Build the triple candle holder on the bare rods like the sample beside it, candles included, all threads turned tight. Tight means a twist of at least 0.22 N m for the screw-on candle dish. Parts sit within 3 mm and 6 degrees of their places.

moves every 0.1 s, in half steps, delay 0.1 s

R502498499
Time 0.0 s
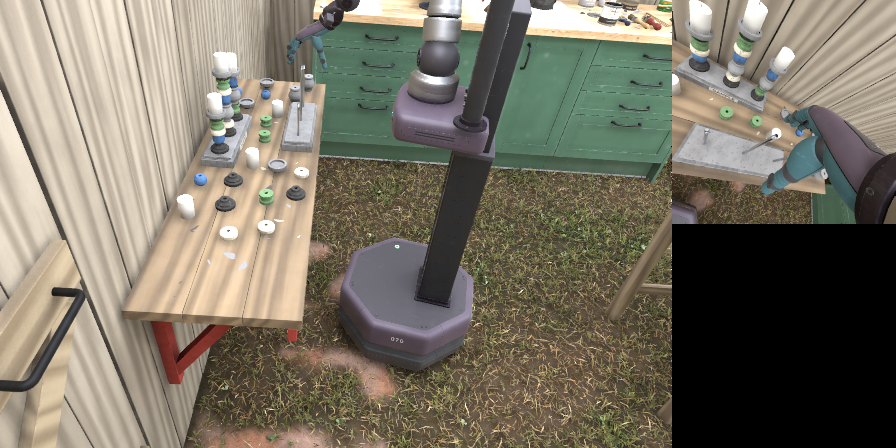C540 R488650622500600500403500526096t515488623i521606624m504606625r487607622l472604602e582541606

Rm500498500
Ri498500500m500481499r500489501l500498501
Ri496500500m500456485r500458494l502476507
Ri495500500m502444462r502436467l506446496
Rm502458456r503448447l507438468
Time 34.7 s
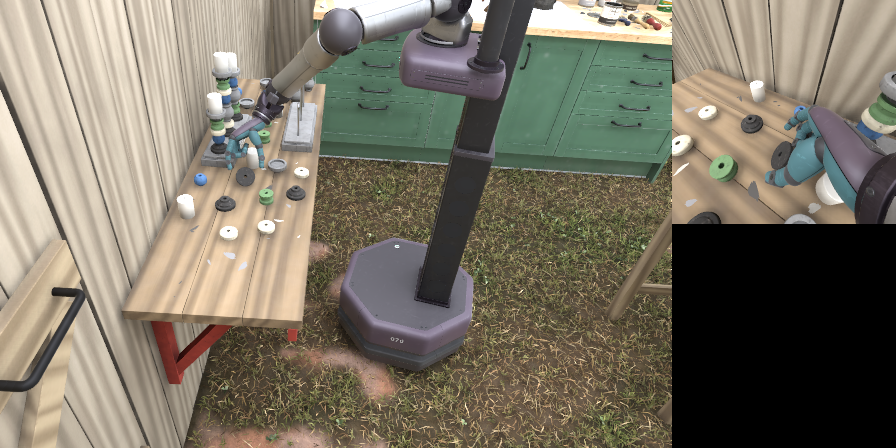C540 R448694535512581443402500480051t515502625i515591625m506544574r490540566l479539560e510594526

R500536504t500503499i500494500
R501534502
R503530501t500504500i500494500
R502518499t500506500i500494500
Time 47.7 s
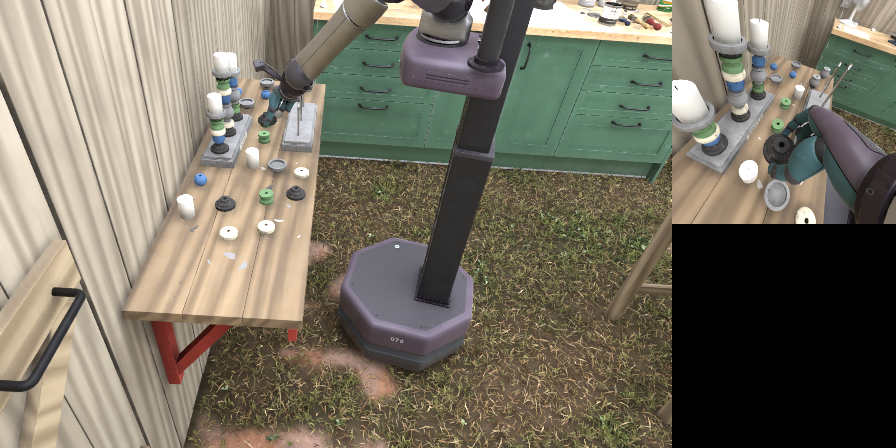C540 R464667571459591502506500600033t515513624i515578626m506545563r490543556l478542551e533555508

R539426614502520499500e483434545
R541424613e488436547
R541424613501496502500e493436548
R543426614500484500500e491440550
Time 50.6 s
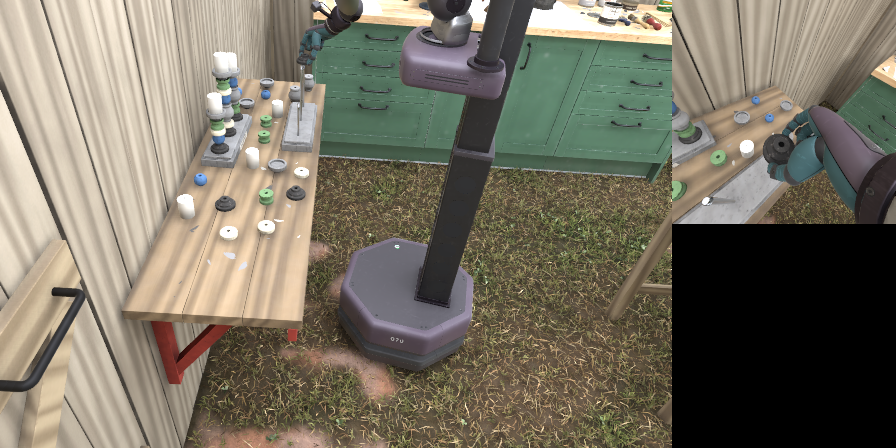C540 R485656646464591481453500588033t517513624i515578626m506545563r490543556l478542551e498558567

R502532499
R503538501
R503550501
R503562501t500512499e487558511
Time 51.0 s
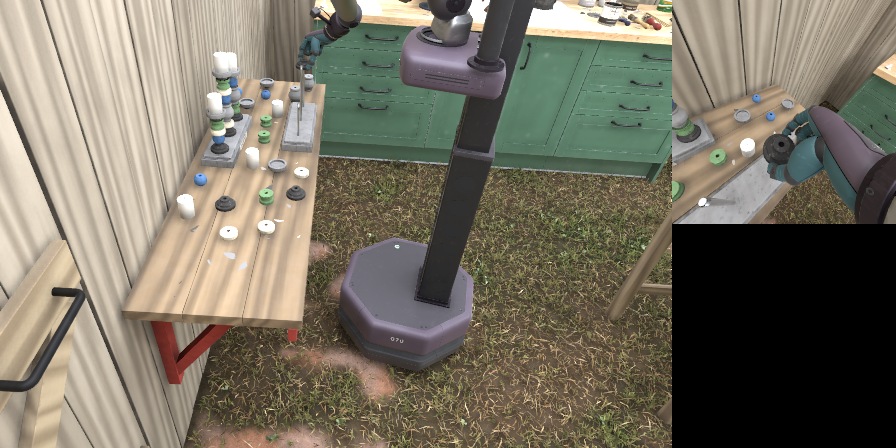C540 R485662646464591481453500588033t517513624i515578626m506545563r490543556l478542551e497563568

R503578501e486576508
R503592501e487588511
R503600501e490588512
R503602501
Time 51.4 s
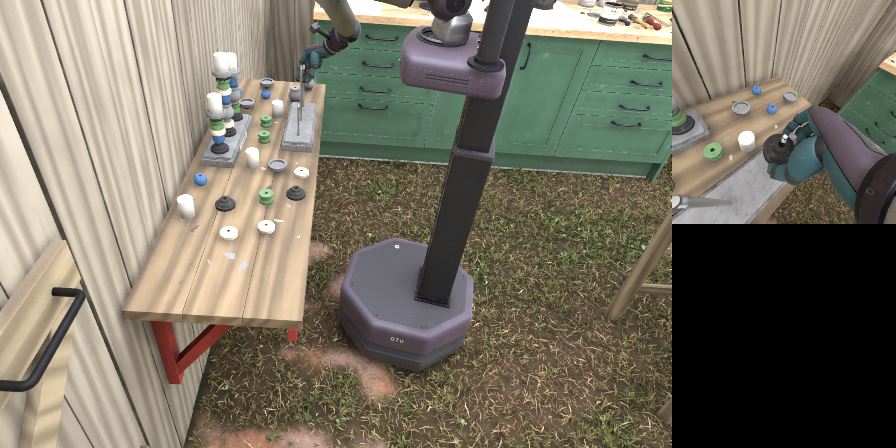C540 R485675646464591481452500588033t516513624i515578626m506545563r490543556l478542551e494577570

R503596501e498582511
R503586501e501574508
R503564501e502556506
R502544499t499509499i501491499e503540503
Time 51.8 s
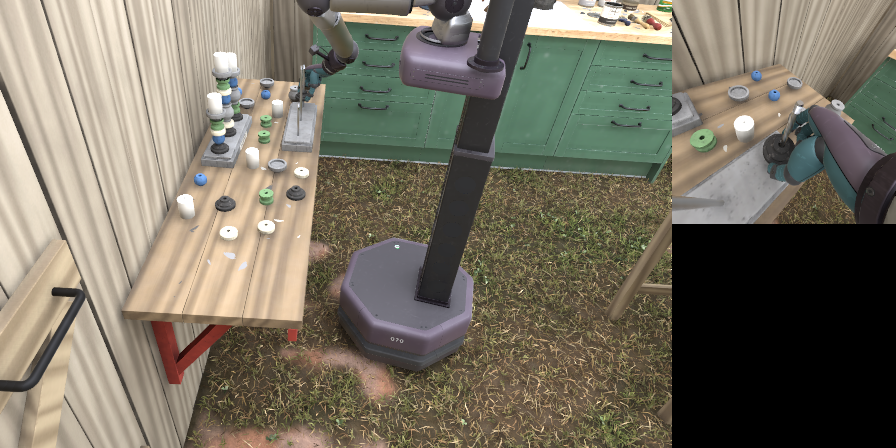C540 R485692646464591481453500588033t516513624i515578626m506545563r490543556l478542551e494590572

R503522501t500503500i501497500e502522499
R502510499t500499500i500501500e501508502
Rt501497500i500503500e500502500
Rt501495500i500505500
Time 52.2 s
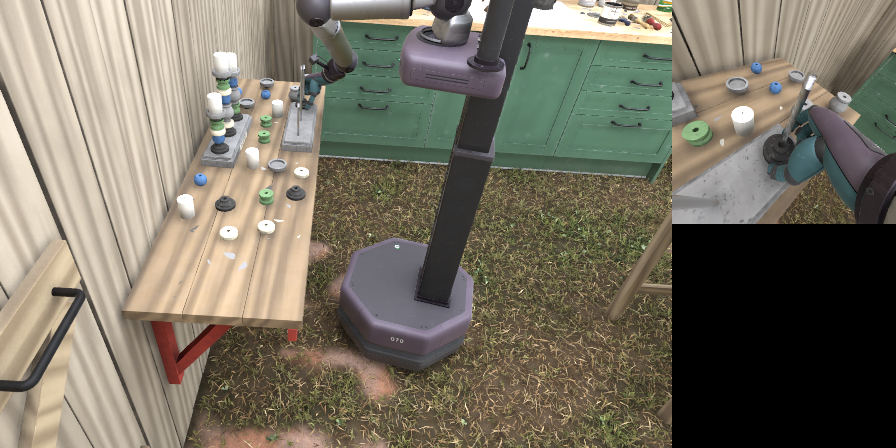C540 R485696646464591481453500588036t516511624i515579626m506545563r490543556l478542551e495593573

Rt500492500i500510500m500499505r500498504l501498502
Rt499496500i500507500m500498507r500499504l500499503
Rm500499509r500498507l501498505
R504498500m500500506l500499503
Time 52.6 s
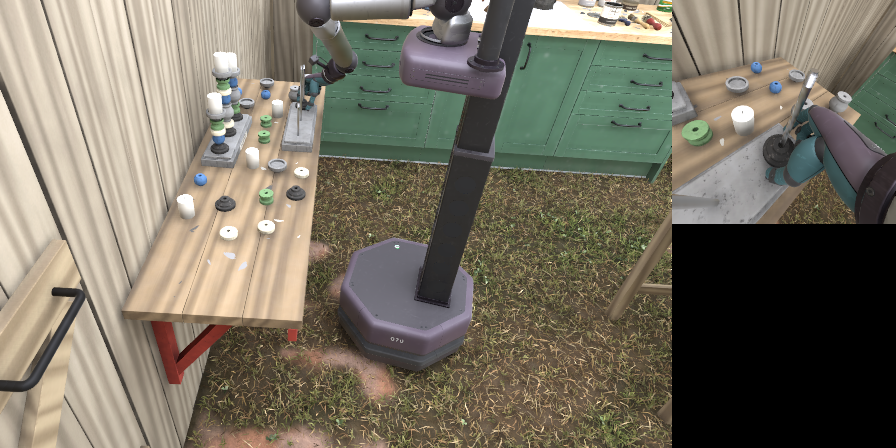C540 R485696646464591481453500588045t516505624i515588626m506543567r490541559l478541553e495593572

R515486505m500501504r500500504
R527472509500502500500t499499500i500501500m500501502r500500502l500500502
R543454507500506500500m500500502r500500502
R552446497500510500500e498464494
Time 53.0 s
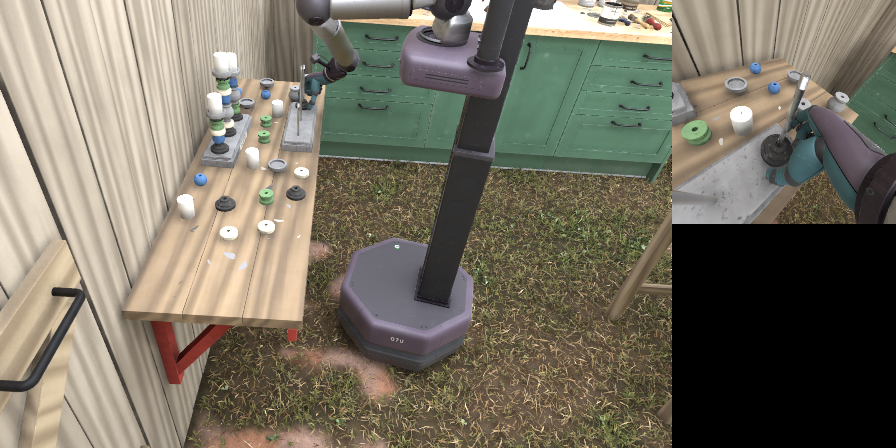C540 R487694647464591481453500588045t515505624i515588626m506544573r490541564l478540556e494592573

R554448479500510500500r500500502l500500502e498462477
R548458458500510500500e501472459
R541474427e505480436
R532488400e510482413
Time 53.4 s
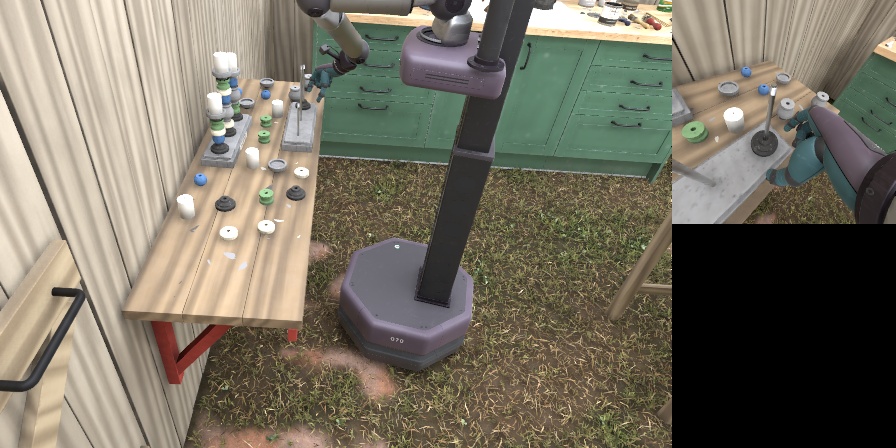C540 R495686644463591483458500591046t515505624i515589626m506543574r490541566l478540559e494586570

R526502379500498500500e515488400
R518512369500494500500e523492391
R512518363500492500500e531494385
R506518363498490501500e539488383
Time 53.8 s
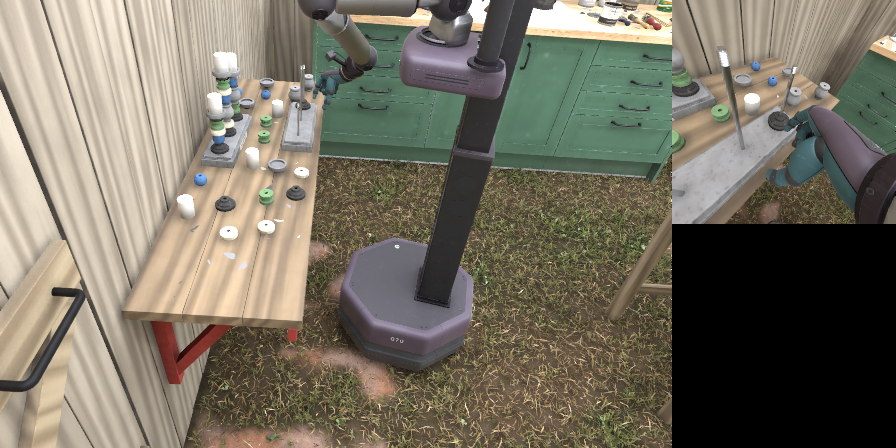C540 R500686622463591484458499591046t515505624i515589626m506543574r490541566l478540559e498583549

R501514363498490501500e549482383
R497512362500488500500e557472386
R492508362500486500500e563464395
R488508363500484500500e567458400
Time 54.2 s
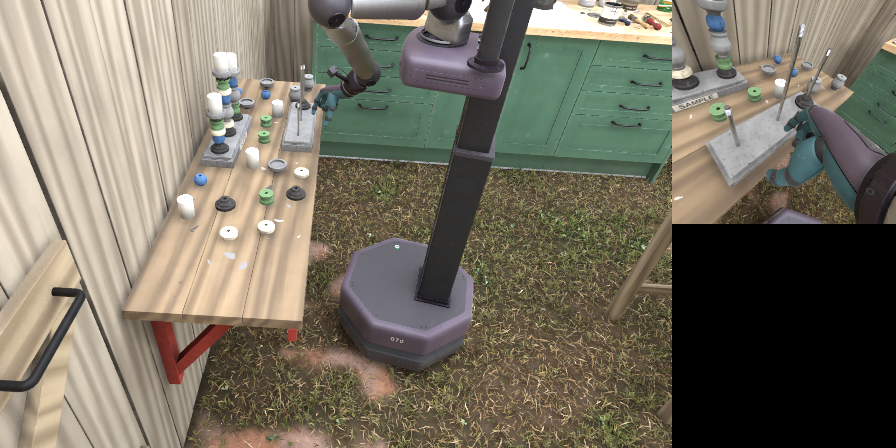C540 R500688598464591481452499588046t515505624i515589626m506543574r490541566l478540559e508579529

R482508363497484499500e574460408
R477510366497484499500
R470512366500482500500
R466514367500480500500e575472433
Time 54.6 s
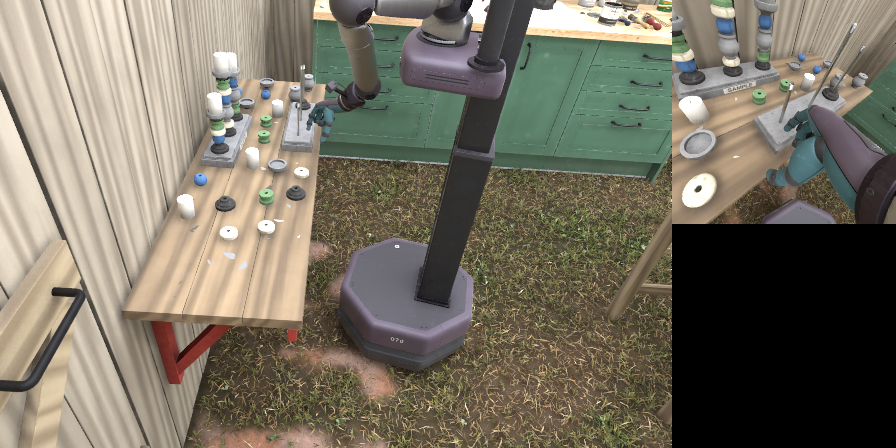C540 R497690577466591478445500584046t515505624i515589626m506543574r490541566l478540559e517574517

R466516367500480500500e575480439
R466514367500480500500e574484446
R471512368500480500500e576486447
R477508367500480500500e578488451
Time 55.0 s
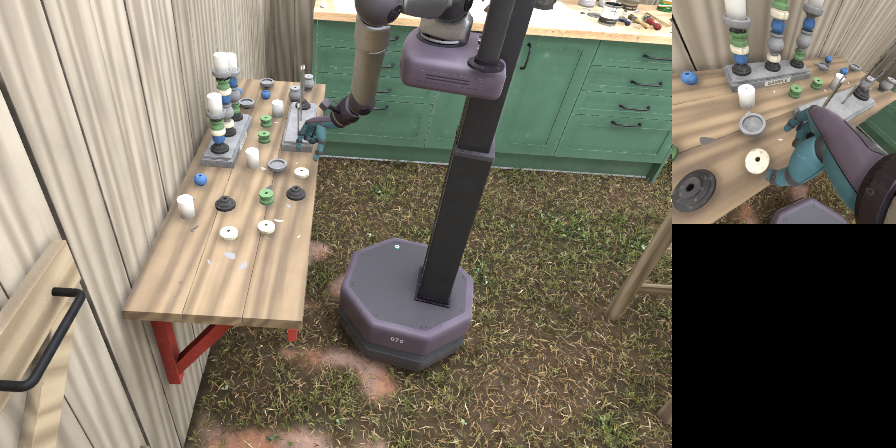C540 R490693551469592474435499576046t515505624i515589626m506543574r490541566l478540559e533569504

R489506376498482501500e575492456
R497506390498484501500e569498463
R502512420500488500500
R502516450500492500500
